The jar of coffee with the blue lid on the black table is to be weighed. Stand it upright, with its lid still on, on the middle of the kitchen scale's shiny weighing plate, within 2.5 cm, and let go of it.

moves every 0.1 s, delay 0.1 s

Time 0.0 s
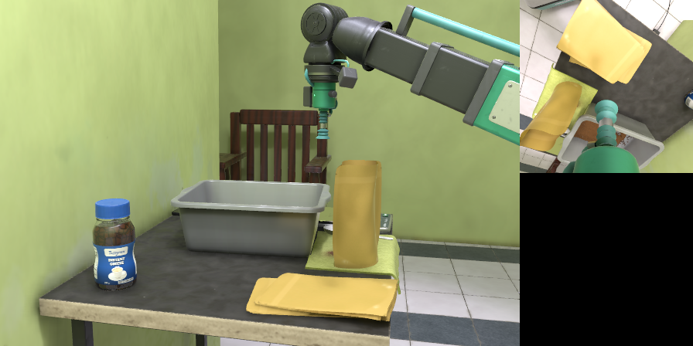C510 R529530484500600500414500449040e548492472

hold
R497500501
R492501501
R481503503
R470505505
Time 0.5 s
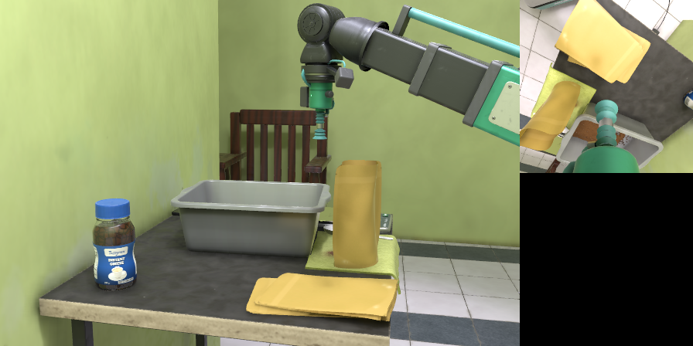C510 R527531485500600500414500449040e547492472

R457506508
R450507508
R445508509
R443510509
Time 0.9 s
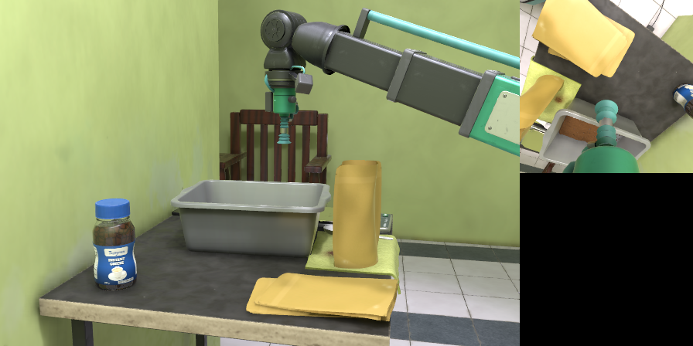C510 R512533487500600500414500449040e532493475

R443510509
R444510510
R444510510
R445510509
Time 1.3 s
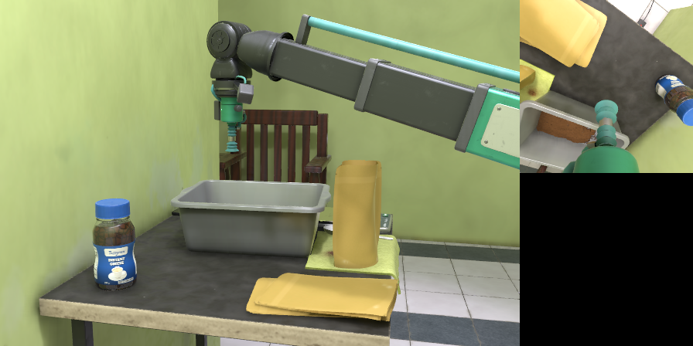C510 R486538492500600500414500449040e510496480

R446510509
R444512509
R444514509
R446514509
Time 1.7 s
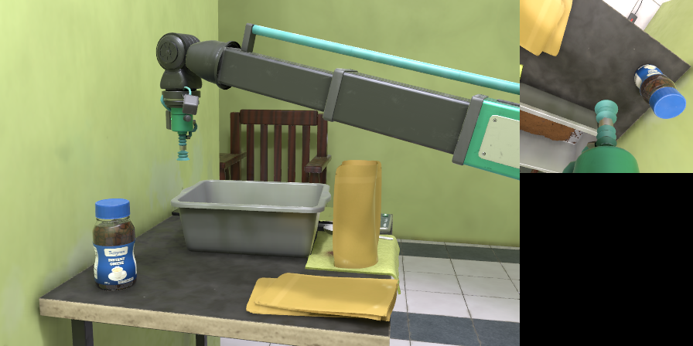C510 R463542496500600500414500449040e488499484

R446516509
R448517509
R452519508
R459522507
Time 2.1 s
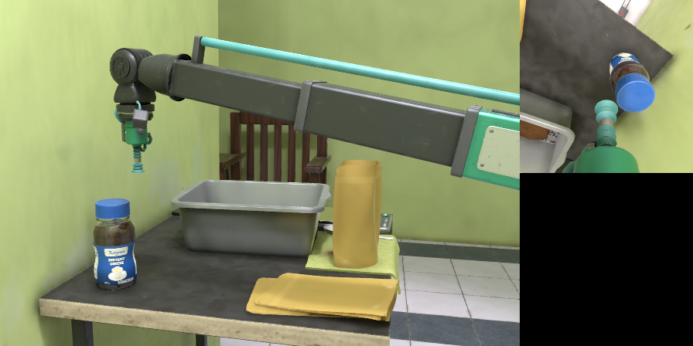C510 R441549499500600500414500449040e466504489

R473520504
R486516502
R495509501
hold
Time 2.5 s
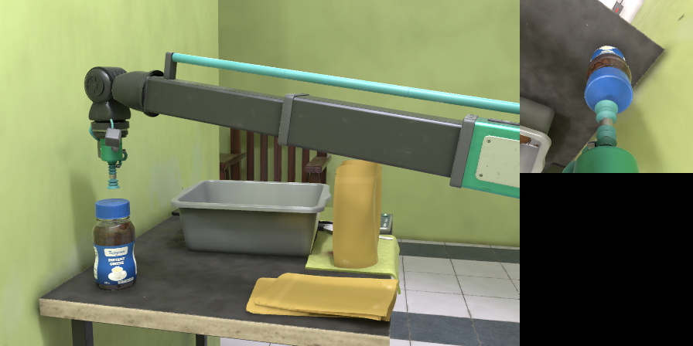C510 R431557501500600500414500449040e454511491

hold
hold
R500500500500500500460
R500503500
R500505501
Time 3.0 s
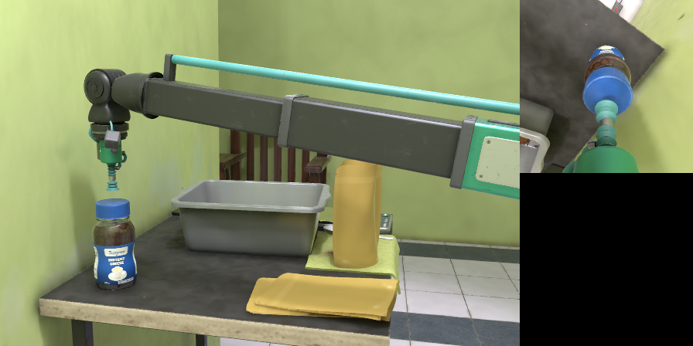C510 R431557501500600500414500449040e454512491

R500506501
R500506501
R499506500
R499506501
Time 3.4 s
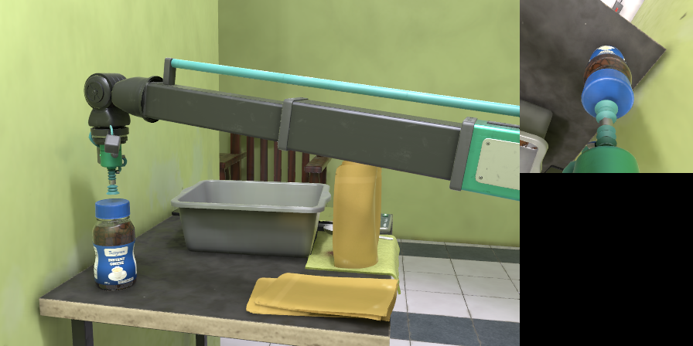C510 R431559501500600500414500449000e454514491

R500506501
R500506500
R500505500
R500505500
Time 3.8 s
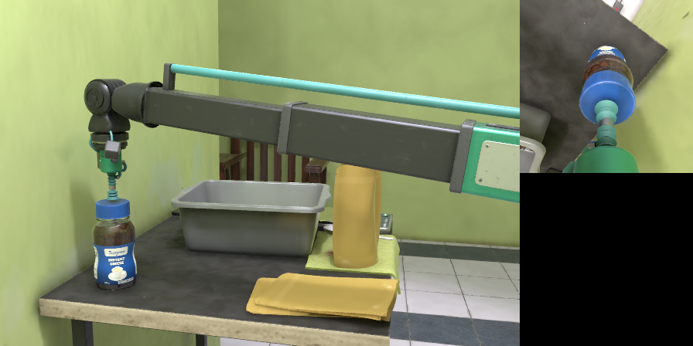C510 R431562502500600500414500449000e454516491

R500506500
R500500500
hold
hold
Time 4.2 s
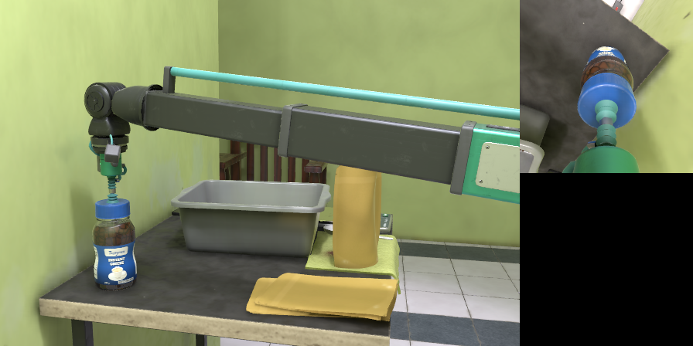C510 R431563501500600500414500449000e453518491

hold
hold
hold
R500494500
R500486501
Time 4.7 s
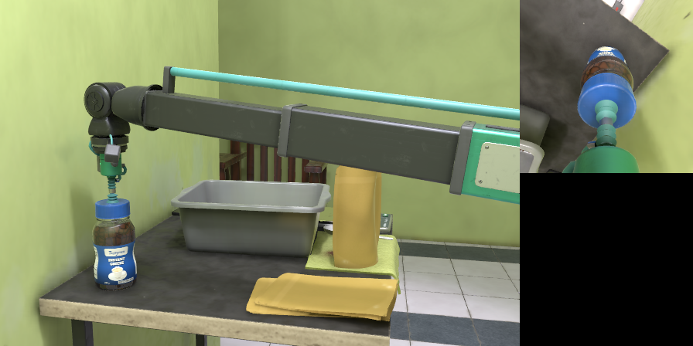C510 R431563501500600500414500449000e454517491

R502473502
R505462503
R511451509
R517447516
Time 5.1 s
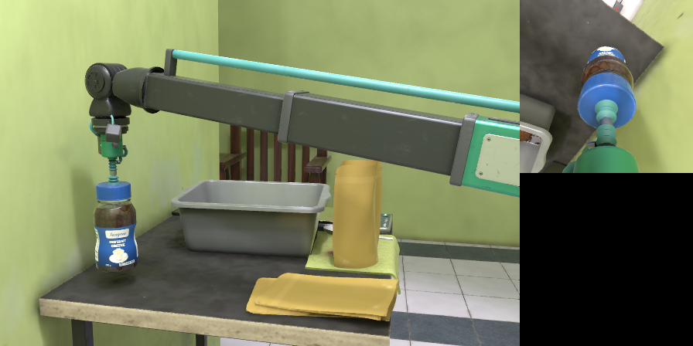C510 R432552502500600500414500449000e454510492

R525451523
R531457528
R536464532
R538470534
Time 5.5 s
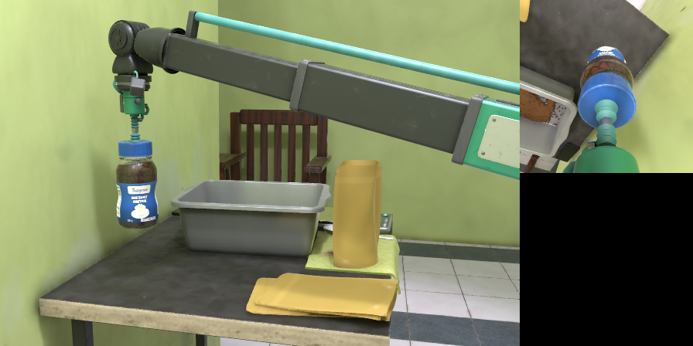C510 R443533512500600500414500449000e463492500

R541474537
R542478538
R543481539
R543483539
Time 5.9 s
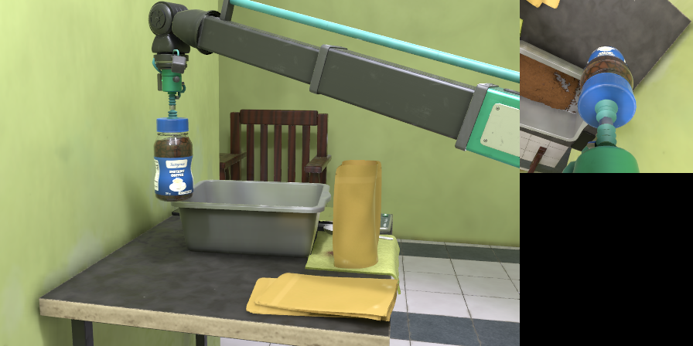C510 R459524527500600500414500449000e478483512

R543486539
R542488538
R544489540
R544491539
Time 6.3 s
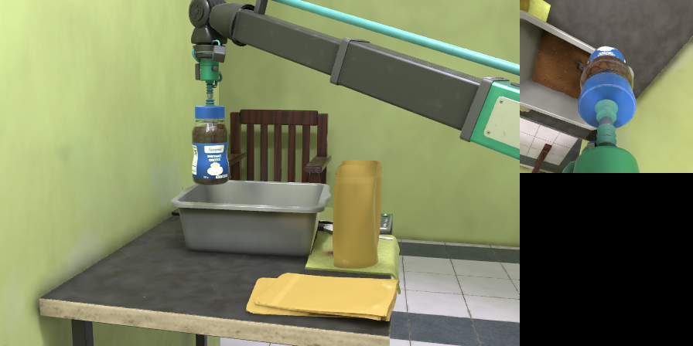C510 R477519543500600500414500449000e494478527

R544493540
R545494541
R544494541
R544495540
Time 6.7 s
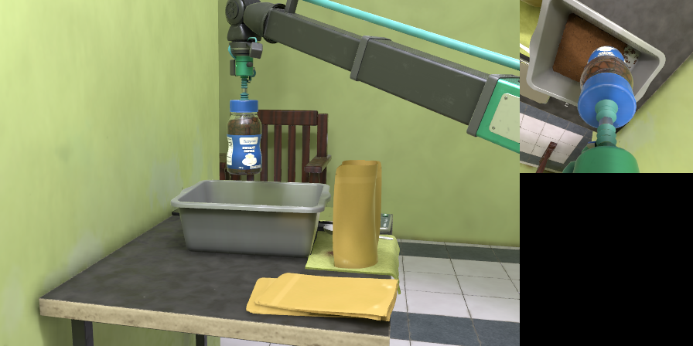C510 R495517560500600500414500449000e510476541

R544496540
R544496539
R543497539
R544497540
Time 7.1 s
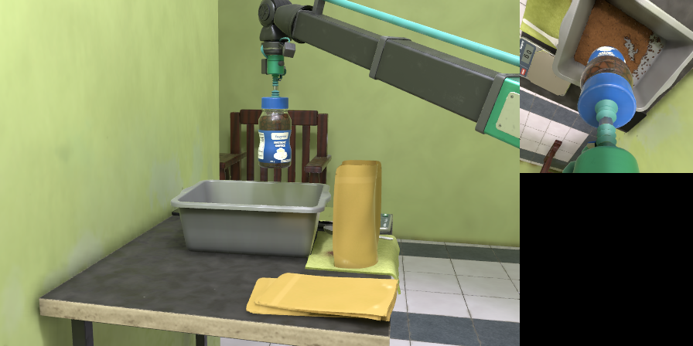C510 R513516576500600500414500449000e526475555

R545498541
R545498540
R543499539
R543502539
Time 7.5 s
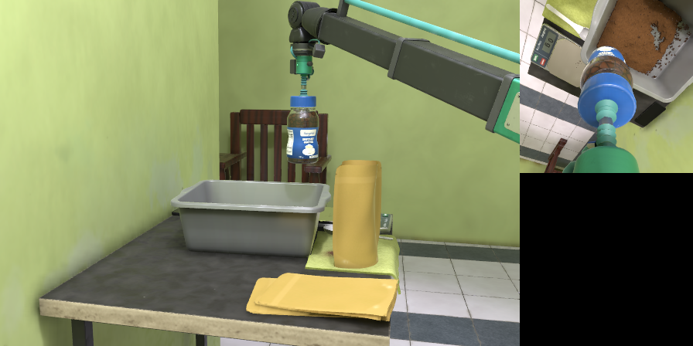C510 R531516592500600500414500449000e542475570

R542510538
R540519536
R534532531
R527542525
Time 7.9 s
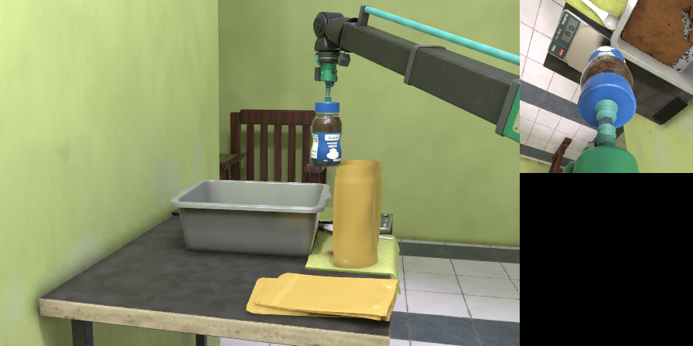C510 R548522608500600500414500449000e557479584

R518550516
R513553511
R507550505
R504542503
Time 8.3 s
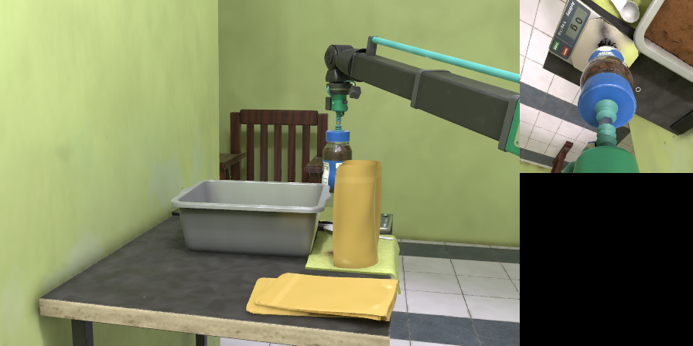C510 R555543614500600500414500449000e565497591

R501528500
R501516500
R500506500
hold
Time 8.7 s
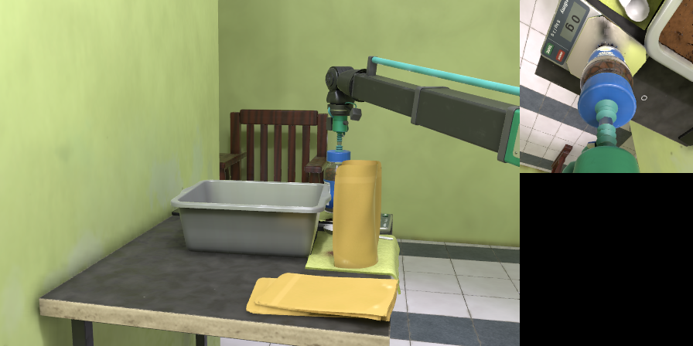C510 R556554614500600500414500449000e566509592

hold
R500497499
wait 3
R500497499
hold
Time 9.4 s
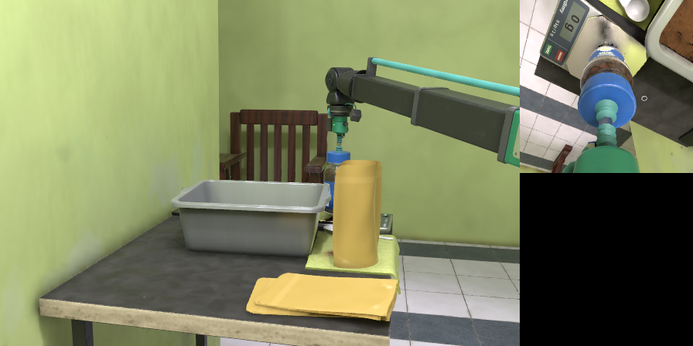C510 R556554614500600500414500449000e566510592

hold
hold
R500499500
R500501500
R500503500
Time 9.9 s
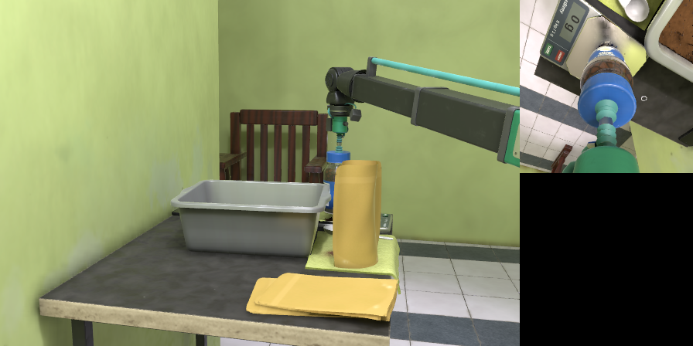C510 R556554614500600500414500449000e566510591

R500504500
R501504500
R501503500
R500504500
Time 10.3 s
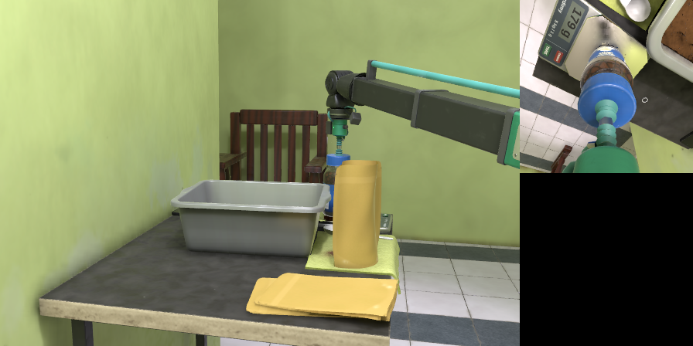C510 R556556614500600500414500449000e566512592

R500498500
hold
hold
hold
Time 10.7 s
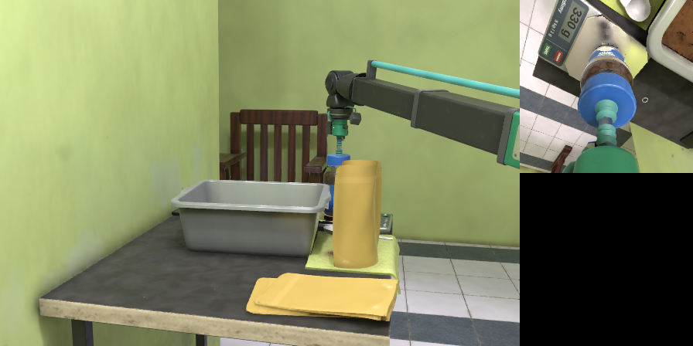C510 R556556614500600500414500449000e566512592

hold
hold
R500500500500500500530
hold
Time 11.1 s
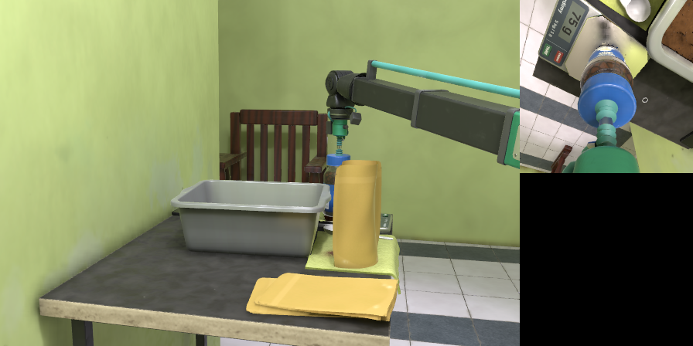C510 R556556614500600500414500449000e566512591

hold
hold
hold
hold
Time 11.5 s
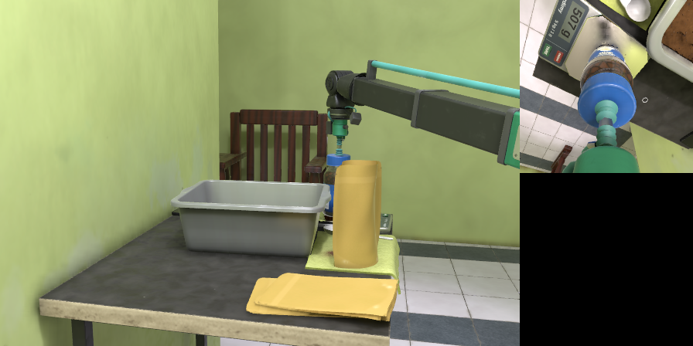C510 R556556614500600500414500449040e566512592

R500498500
R500494500
R500486500
R500474500
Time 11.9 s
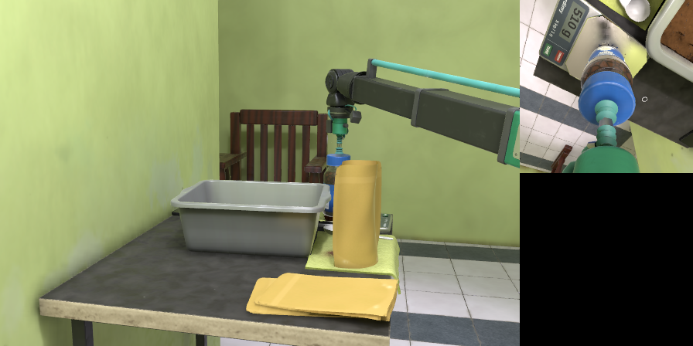C510 R556555614500600500414500449040e566511592

R500464500
R500460500
R500461500
R500471500
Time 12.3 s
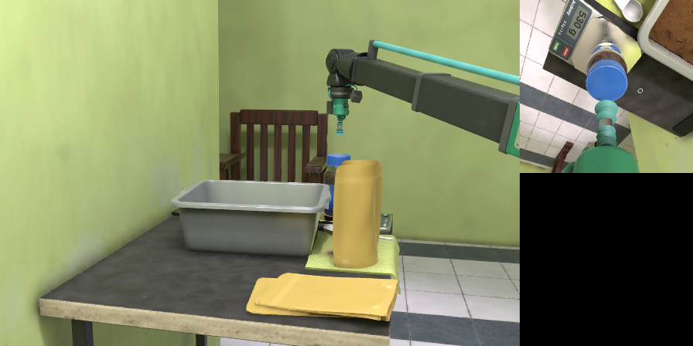C510 R556541614500600500414500449040e566499592

R500482500
R500493500
hold
hold
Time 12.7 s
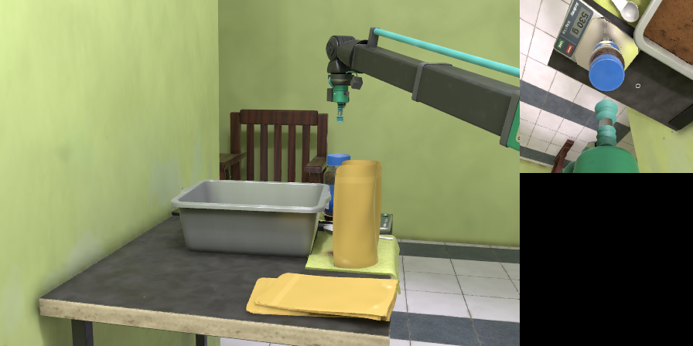C510 R556534614500600500414500449040e566492592

hold
hold
hold
R500500501
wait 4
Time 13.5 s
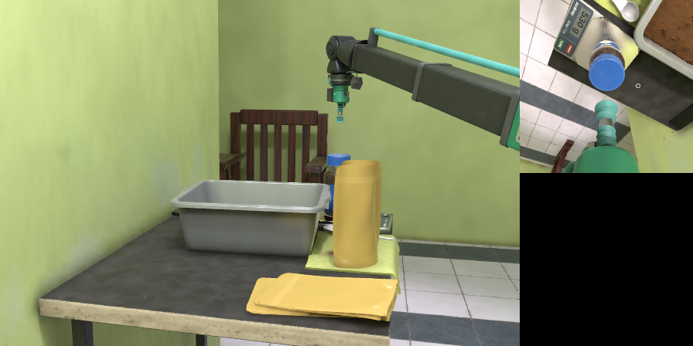C510 R556534614500600500414500449040e566492592

hold
hold
hold
hold
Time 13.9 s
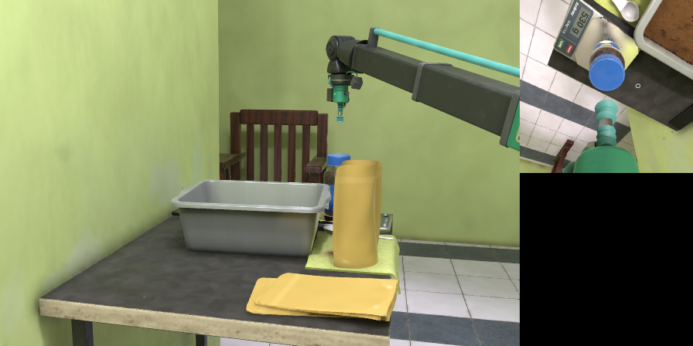C510 R556534614500600500414500449040e566492592

hold
hold
hold
hold
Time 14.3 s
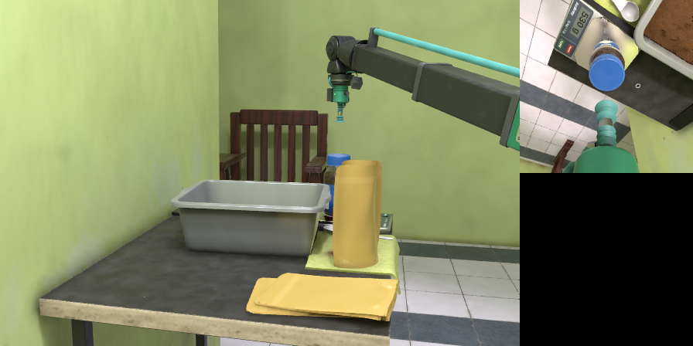C510 R556534614500600500414500449040e566492592

done
